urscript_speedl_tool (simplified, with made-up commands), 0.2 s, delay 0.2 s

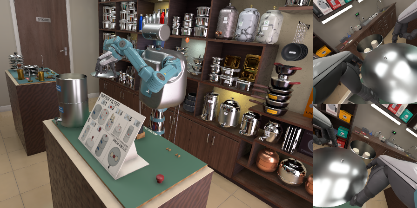R -335 279 1372, 7 97 -22, -95 0 -30, 67, tips 14 -10 122, 15 99 125, 6 44 74. L -288 278 1227, -6 98 20, 95 0 31, 74, tips 12 13 121, 15 -107 123, 6 -44 75. Base. Camera 632, 2 34 94, 100 -7 0

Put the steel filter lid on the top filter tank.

right: speedl(in_tool([-0.009, 0.208, -0.044, 0.01, 0.01, -0.07]), a=5)
right: rq_move(116)
right: set_thumb([0.000, 0.000, 0.000])
right: set_index([0.000, 0.000, 0.000])
right: set_middle([0.000, 0.000, 0.000])
left: speedl(in_tool([0.029, -0.200, -0.029, 0.02, 0.02, -0.07]), a=5)
left: rq_move(99)
left: set_thumb([-0.002, -0.003, 0.001])
left: set_index([0.004, -0.005, 0.000])
left: set_middle([0.000, 0.000, 0.000])
set_base([0.000, 0.000, 0.00])
